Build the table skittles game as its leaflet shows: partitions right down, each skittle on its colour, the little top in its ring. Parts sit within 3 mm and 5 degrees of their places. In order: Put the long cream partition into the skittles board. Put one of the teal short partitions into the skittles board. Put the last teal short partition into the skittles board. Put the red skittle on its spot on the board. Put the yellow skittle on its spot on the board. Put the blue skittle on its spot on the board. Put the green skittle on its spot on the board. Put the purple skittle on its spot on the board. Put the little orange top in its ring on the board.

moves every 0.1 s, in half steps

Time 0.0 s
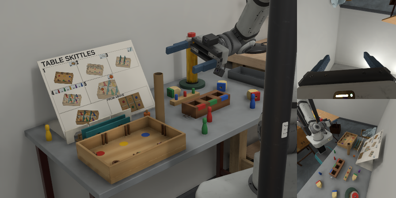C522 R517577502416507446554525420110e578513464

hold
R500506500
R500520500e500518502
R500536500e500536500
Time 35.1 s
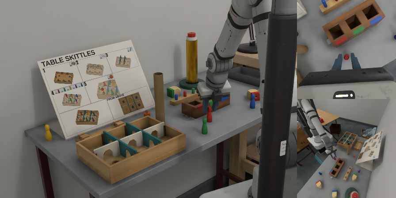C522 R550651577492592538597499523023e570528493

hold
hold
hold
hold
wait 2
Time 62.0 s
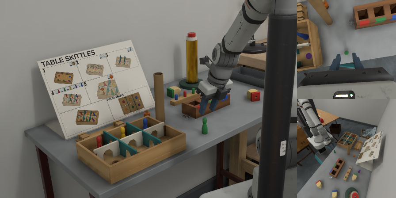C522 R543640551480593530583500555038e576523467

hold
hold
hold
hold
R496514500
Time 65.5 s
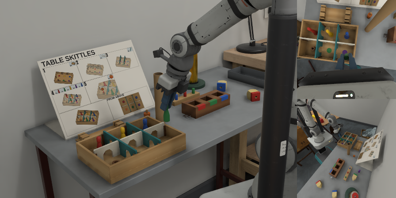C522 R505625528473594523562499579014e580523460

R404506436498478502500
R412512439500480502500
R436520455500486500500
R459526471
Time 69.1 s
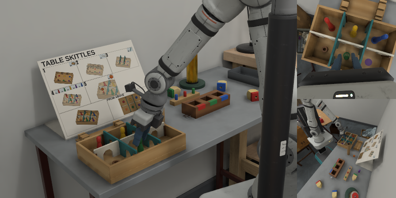C522 R486646514469593519550499587031e561525471

R504460506
R498448524
R490448551500500500508
R483454578
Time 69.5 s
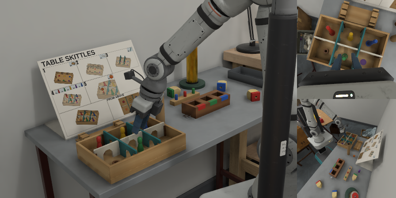C522 R485637517469593519550499587031e565524469

R480462596
R477468606
R479472606502502502500
R483474606
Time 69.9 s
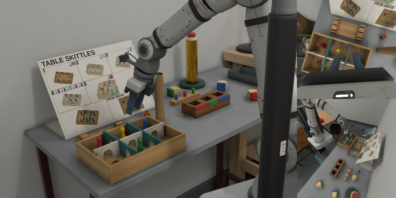C522 R480629540469593519550499587039e559526477

R487476607502500502500
R489478609
R493482609502502502500
R497484609502502504500
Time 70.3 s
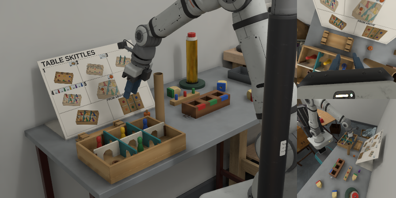C522 R478624563468593519550499586039e553530489

R503488610
R510492612
R515498609502502502500
R523504606
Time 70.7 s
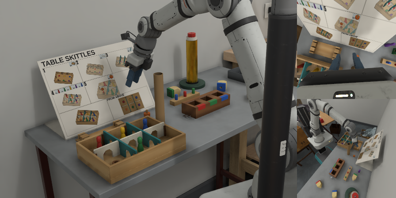C522 R479622583467592520551500586039e549537503

R531508606
R539514603502500502500
R546522596
R554526592502502502500
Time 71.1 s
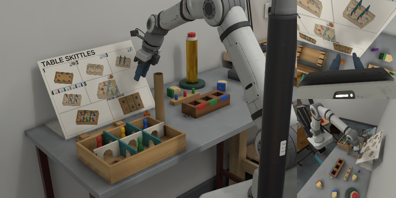C522 R487625608466592521551500586039e549545517

R558528589
R558530589502502502500
R556532588
R553532584
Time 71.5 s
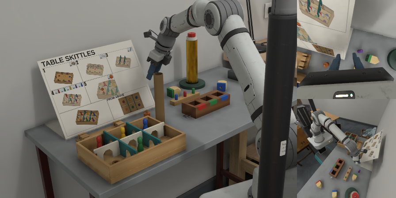C522 R497631624465591521552500585039e552555530

R544530572500500502500
R531528554
R515524533
R503518514
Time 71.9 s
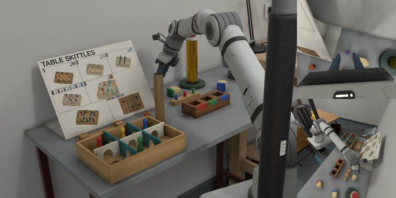C522 R506637638464591521552501585039e554565539

R500512504
hold
hold
hold
hold
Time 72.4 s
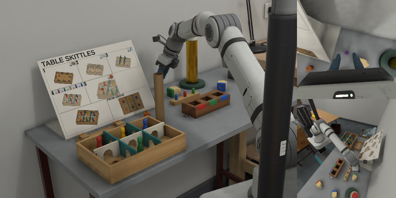C522 R506639639464591521552500585039e554566540

R498500500
hold
R500500500
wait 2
R496512502
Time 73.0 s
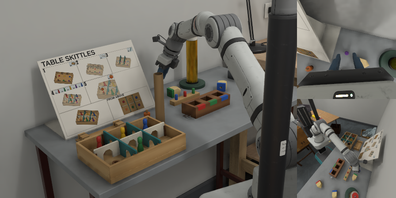C522 R506640639464591521552500585039e554566540

R492528503
R488542505500500498500
R489544507
R491538507
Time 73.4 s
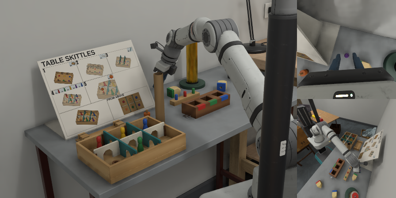C522 R504647640465591521552500585039e552570542

R492526505
R496514500
hold
hold
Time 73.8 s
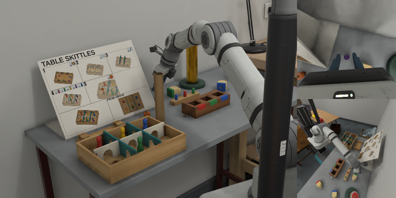C522 R503651641465591521552500585039e551572543

R502498500500500500462
hold
hold
hold
hold
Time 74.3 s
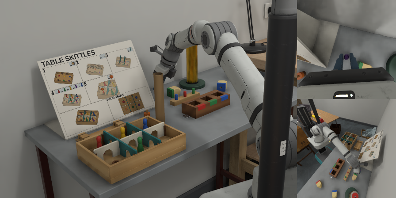C522 R503651641465591521552500585016e551572543

hold
hold
hold
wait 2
R500476500
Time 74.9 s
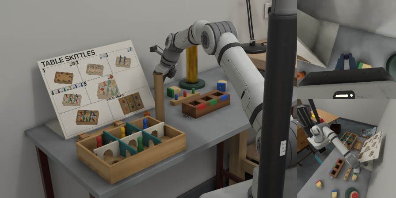C522 R503651641465591521552500585014e551572543

R500450500
R500418498
R501404494
R510408479
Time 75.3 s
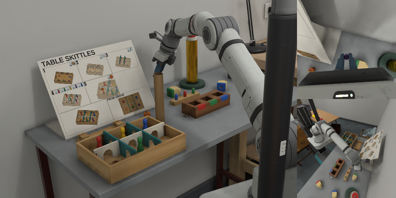C522 R503633640465591522552500585014e552568541

R520424458
R534450431
R544472408
R549488395
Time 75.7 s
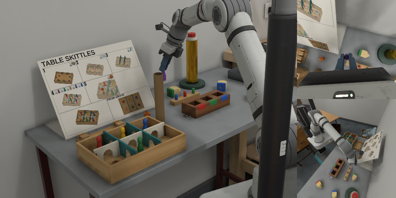C522 R511624625465591522552500585014e557551528

R547496392
R543500392500498498500
R539500390
R530500387
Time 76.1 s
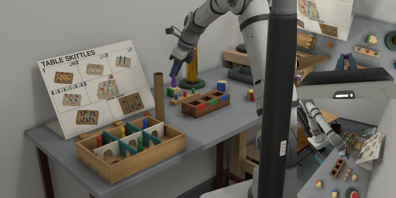C522 R518624605465591522551499586014e564536509

R524502385
R514502384
R506500383
R492500382
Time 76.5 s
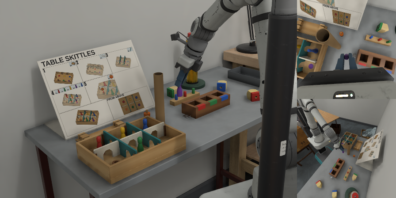C522 R522624577465591522552499586014e569527489

R482500383
R468500388
R459500391498498500500
R451500392
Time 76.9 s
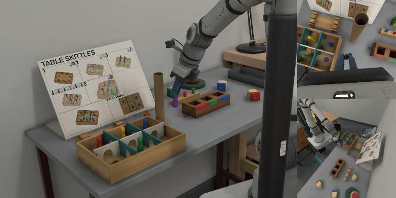C522 R516625556465591522551499586014e573523472

R449502394
R449504398
R452508404
R464516427
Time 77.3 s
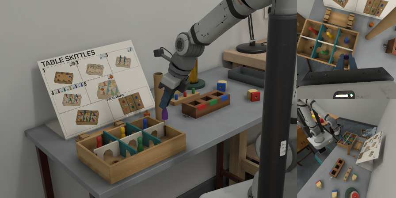C522 R505626533466591522551498586014e578523462

R476522452
R486522479
R495518492
hold
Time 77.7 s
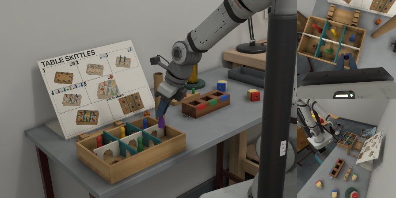C522 R503630529465591522551499586014e577523462

hold
hold
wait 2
R500514500
R502530500
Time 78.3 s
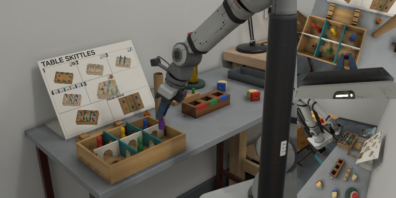C522 R503632528465591521551499586014e577523463

R502548500
R502554500
R502552500
R500540500
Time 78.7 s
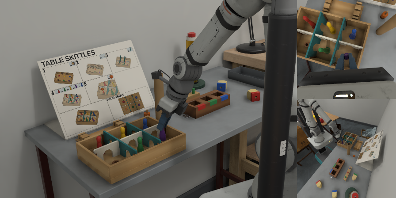C522 R504642528465591521551499586014e571523468

R500528500
R500518500
hold
hold
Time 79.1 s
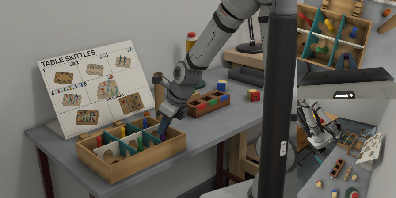C522 R504645528465591522551499586014e569524471

hold
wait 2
R502504500500500500517
hold
hold
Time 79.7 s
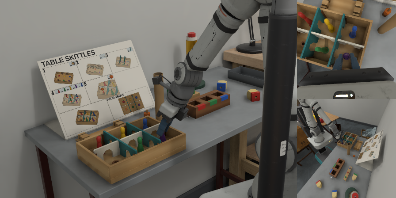C522 R504646528465591522551499586024e568524471

hold
hold
hold
R500488500
R504470498
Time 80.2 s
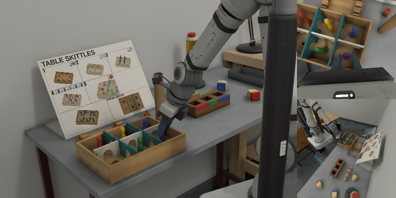C522 R504645528465591522551499586031e569524471

R501450506500502498500
R490438523498506498500
R478440546494516497500
R467446565490526495500
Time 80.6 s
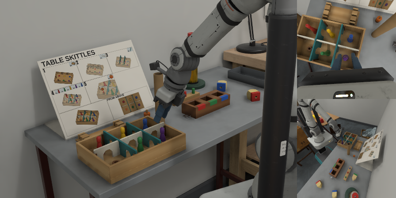C522 R503635531466592522554500584031e572523467

R461452578487532493500
R459458582485534493500
R459460582485534493500
R459462582487534493500
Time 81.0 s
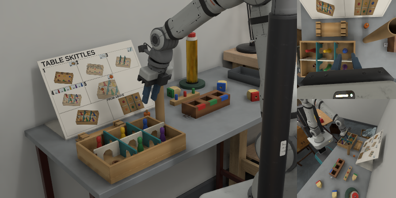C522 R493624550477596519574504567031e563525478

R461464582487534493500
R463468583487536493500
R465472587487536493500
R468478589487534493500
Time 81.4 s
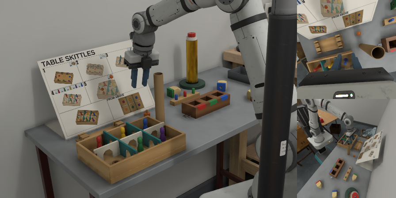C522 R485617567487598514589505545031e551532492

R475492586487532493500
R487510581487532493500
R504532570490530495500
R521554552490530495500
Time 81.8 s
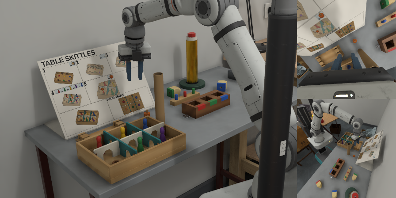C522 R482619585495600507597503523031e542543508

R535570537490528495500
R539580531490526495500
R534572525494520497500
R523556516498512496500
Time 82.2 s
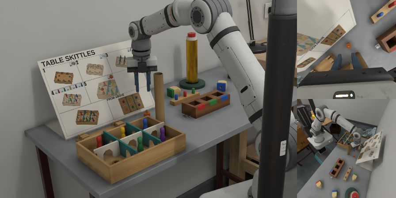C522 R489633591499600501600501506031e540549517

R513536507500504498500
R504522504
R500512502
hold
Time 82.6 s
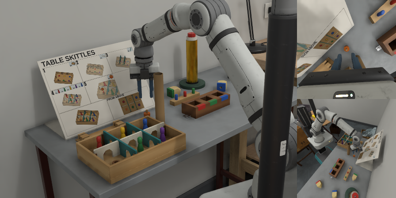C522 R491640593500600500600500503031e540551519

R500500498
hold
hold
R500500500
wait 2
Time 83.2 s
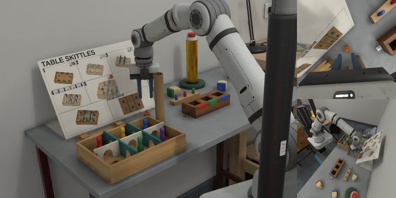C522 R491640593500600500600500503031e540551519

R500520500
R500540502
R500558502
R500562502
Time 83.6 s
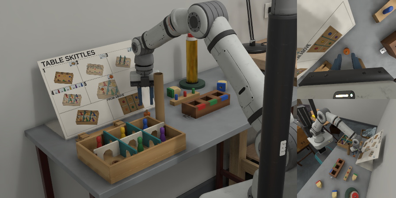C522 R491649593500600500600500503031e539553521

R500556500
R500540500
R502520500
R502506500500500500500
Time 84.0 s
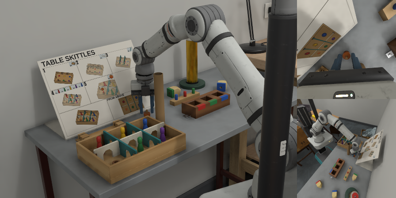C522 R491657593500600500600500503031e537556523

hold
R500498498500500500470
hold
hold
hold
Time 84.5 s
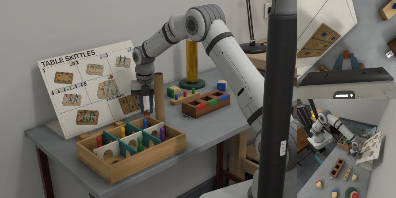C522 R491656593500600500600500503019e537556523

hold
hold
hold
hold
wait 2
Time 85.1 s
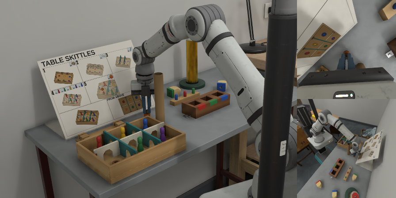C522 R491656593500600500600500503007e537556523

R500478500
R500450500
R500418500
R498400496
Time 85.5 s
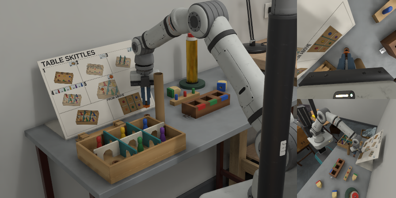C522 R491644593500600500600500503007e539553521

R487392487498492500500
R474398478498486500500
R463424465500484498500
R460450451500482498500
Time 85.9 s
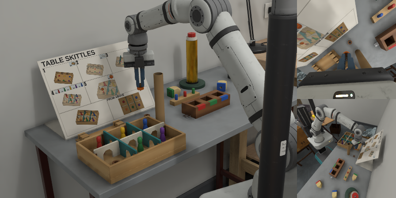C522 R485626587501600500599499512007e539548515

R459472425500478500500
R464486405500476502500
R470496390500474500500
R474504388498474500500
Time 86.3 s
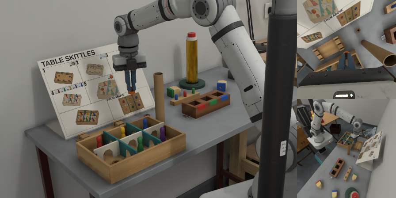C522 R478623567501600500595499530007e540541504

R476508386498472500500
R478510385500472500500
R480512385500474500500
R482514385498474500500
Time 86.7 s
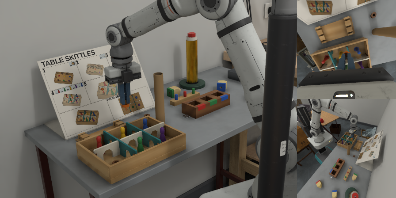C522 R474626543501600501588499548007e542534491

R484514385498474500500
R484512385500472500500
R482514385500472500500
R482514387498474500500
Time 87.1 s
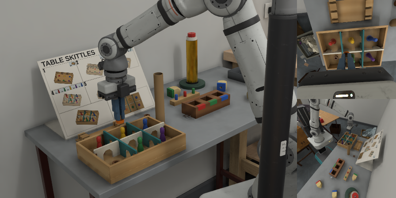C522 R471629522501600501578499563007e544531480

R485518391498478500500
R485522399498482500500
R487526423498488500500
R492528453
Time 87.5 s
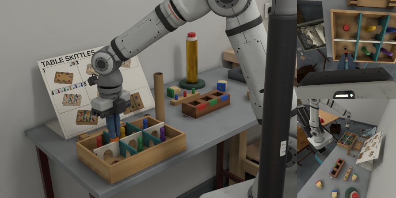C522 R468634500501600500568499573007e544529473

R498524478
R499516494500500502500
R500508500
R500504500
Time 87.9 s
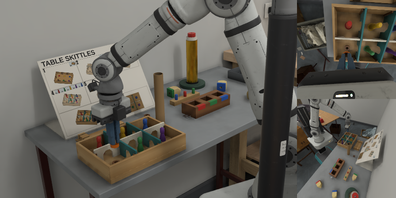C522 R468637499500600500568500573007e543530473

hold
hold
hold
R498516504
R499536508
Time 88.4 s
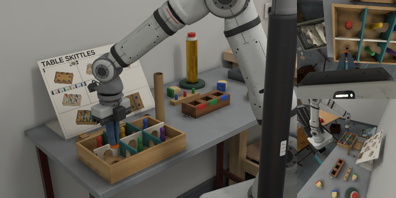C522 R468638499500600500568500573007e543530473

R499550508
R500552504
R500542500
R500530500
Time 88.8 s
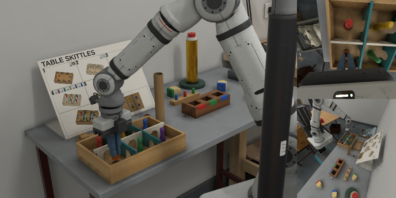C522 R468647500500600500568500573007e537533475

R500520500
R500516500
R500508500
hold
